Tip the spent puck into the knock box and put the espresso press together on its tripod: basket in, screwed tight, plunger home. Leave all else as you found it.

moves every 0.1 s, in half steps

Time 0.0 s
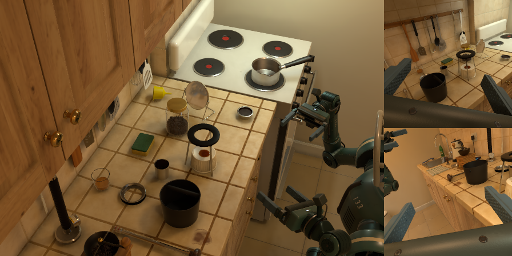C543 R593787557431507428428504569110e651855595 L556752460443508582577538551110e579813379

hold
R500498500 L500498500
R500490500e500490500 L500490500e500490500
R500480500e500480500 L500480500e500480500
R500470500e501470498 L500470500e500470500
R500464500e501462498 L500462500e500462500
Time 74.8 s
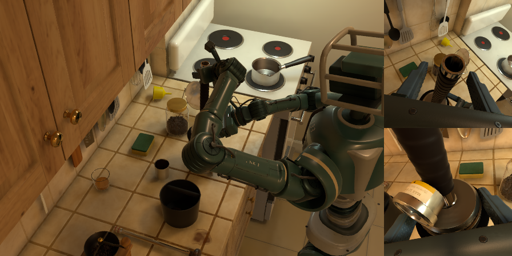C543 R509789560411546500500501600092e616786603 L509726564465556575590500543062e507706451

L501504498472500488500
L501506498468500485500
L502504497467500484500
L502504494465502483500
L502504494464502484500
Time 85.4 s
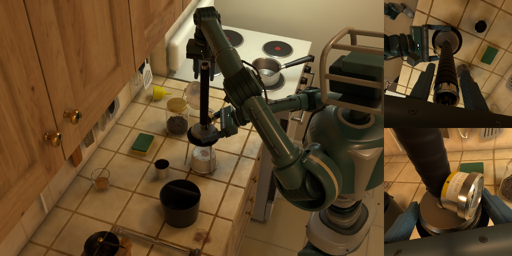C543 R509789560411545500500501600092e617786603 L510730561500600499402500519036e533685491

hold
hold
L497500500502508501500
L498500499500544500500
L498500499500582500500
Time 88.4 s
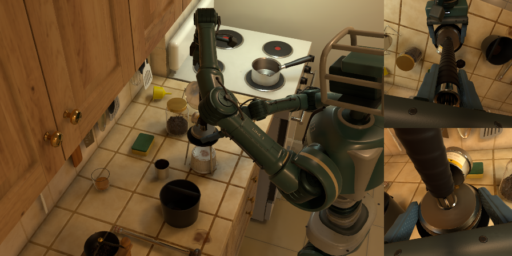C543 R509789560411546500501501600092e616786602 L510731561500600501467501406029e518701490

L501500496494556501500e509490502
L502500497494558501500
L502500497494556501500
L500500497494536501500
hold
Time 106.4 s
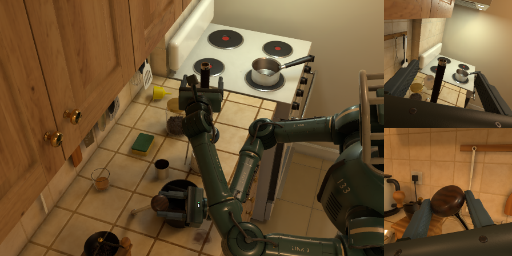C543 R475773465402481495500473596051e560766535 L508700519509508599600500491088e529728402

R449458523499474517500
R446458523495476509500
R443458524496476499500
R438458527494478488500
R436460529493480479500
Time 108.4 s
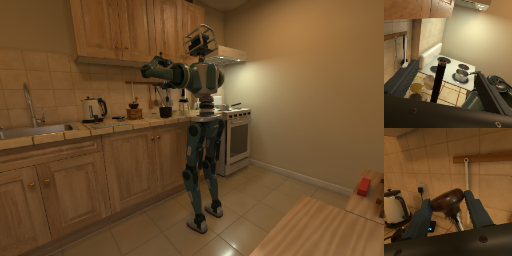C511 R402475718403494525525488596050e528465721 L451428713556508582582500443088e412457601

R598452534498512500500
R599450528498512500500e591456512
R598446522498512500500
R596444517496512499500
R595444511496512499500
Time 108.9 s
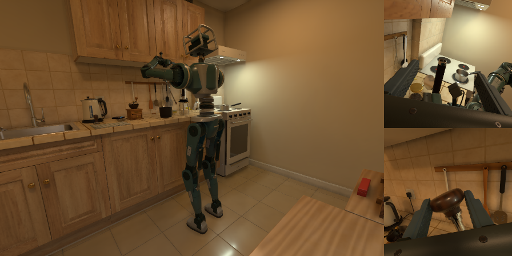C511 R429461725407496536536491593050e553455724 L451428713556508582582500443088e412457601

R597442503498512500500
R596438497498514500500
R594436493498514500500
R591434486498512500500
R588432482498512500500
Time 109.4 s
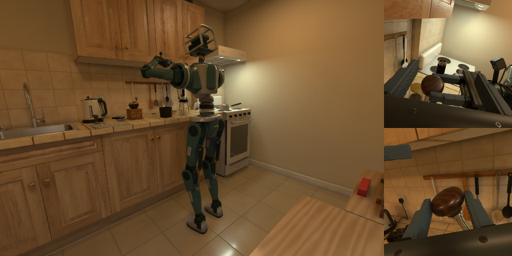C511 R453447725411497546546493588050e576450719 L451428713557508582582500443088e412457601

R586430479498512500500e563490474
R585426477498512498500
R583424475501514496500
R579422472500514498500
R573418475500512500500
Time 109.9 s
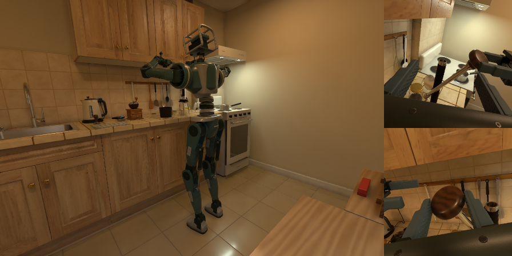C511 R477427718418500557557496582050e590449713 L451428713556508582582500443088e412457601

R568410478500514500500
R561404487500516498500e491472494
R547402495498516498500e478464499
R529402511498514498500e468456499
R512400524498512500500e462450496
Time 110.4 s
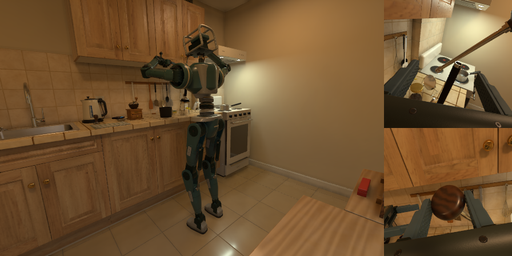C511 R492401716425503567566497575050e588440711 L451428713556508582582500443088e412457601

R494406540498512500500
R482410552498514500500
R468418562498514500500
R457428570500512502500
R452436575500512502500
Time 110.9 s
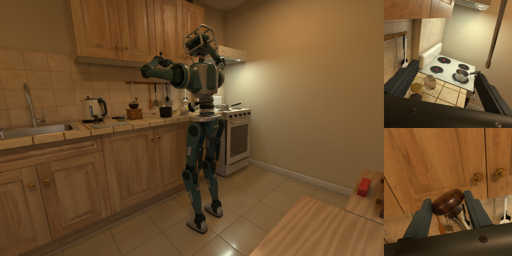C511 R485378731434505575575499566049e573426709 L451428713556508582582500443088e412457601

R449442577498512500500e434456483
R451450569498512500500e434460479
R458458558500510500500
R471472542500508500500
R483482528
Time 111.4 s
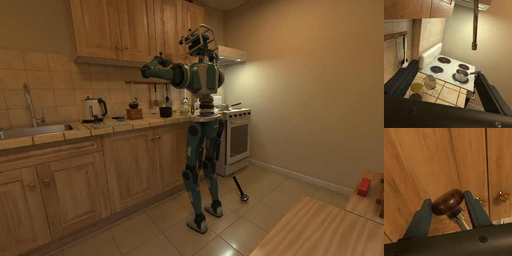C511 R473365748441508581581500559049e556417704 L450428713556508582582500443088e412457601

R492492513
hold
hold
hold
hold
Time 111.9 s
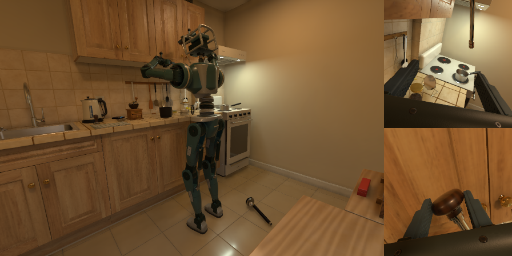C511 R472365750442507581581500558049e555417704 L451428713556508582582500443088e412457601

hold
hold
hold
hold
hold
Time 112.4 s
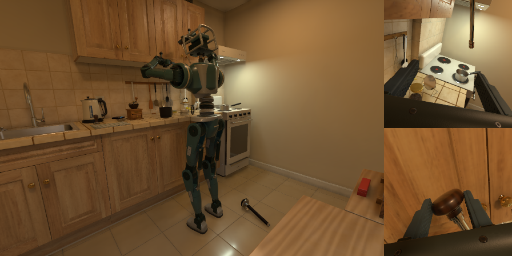C511 R472365750442507581581500558049e555417704 L451428713556508582582500443088e412457601

hold
hold
hold
hold
hold
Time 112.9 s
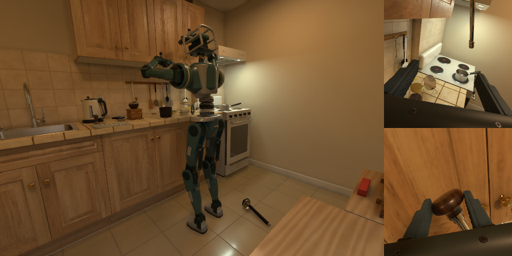C511 R472365750442507581581500558049e555417704 L451428713556508582582500443088e412457601

hold
hold
hold
hold
hold
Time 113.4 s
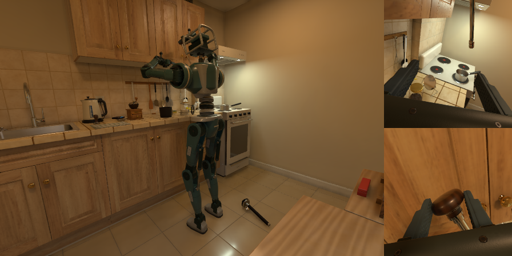C511 R472365750442507581581500558049e555417704 L451428713556508582582500443088e412457601

hold
hold
hold
hold
hold
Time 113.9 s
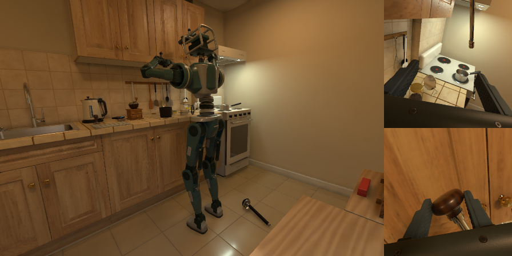C511 R472365750442507581581500558049e555417704 L451428713556508582582500443088e412457601

hold
hold
hold
hold
hold
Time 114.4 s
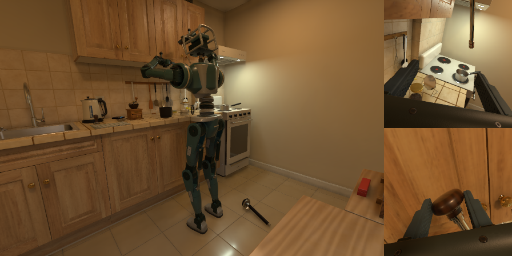C511 R472365750442507581581500558049e555417704 L451428713556508582582500443088e412457601

hold
hold
hold
L509508497498502502503
L517520495495504503505
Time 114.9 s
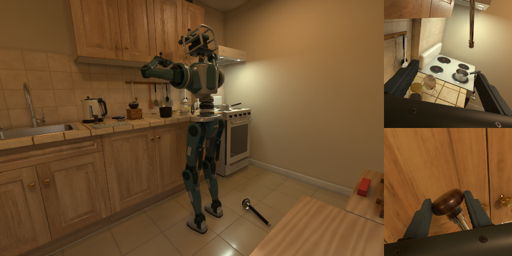C511 R472365750442507581581500558049e555417704 L451429713557509582582500443089e412457601

L532536489493508509500
L545554485490512513500
L558568479488516514500
L567578476485518516505
L571584475483518518500
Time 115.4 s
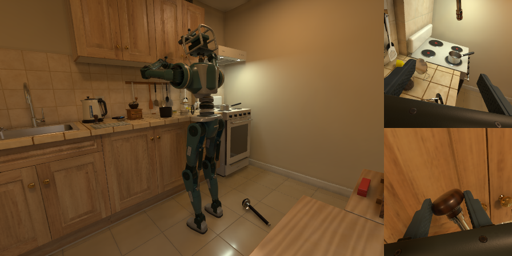C511 R472365750442507581581500558049e555417704 L464444709564524573575503433098e411459601

L571586475483518518500
L571584475483520518500
L569582474483520518500
L569582474483518518500
L567580474483518516500
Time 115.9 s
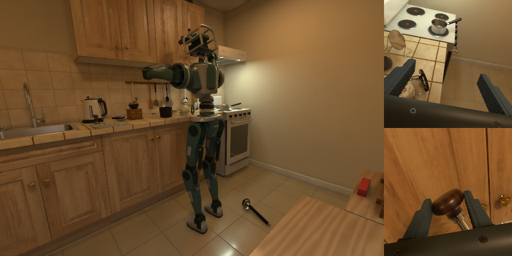C511 R472365750442507581581500558049e555417704 L484467702570545555561502421098e414460605

L558572477486516514500e517496523
L548560481490514513500
L535540485493510509500
L522526491495506507500
L509512495497504504500
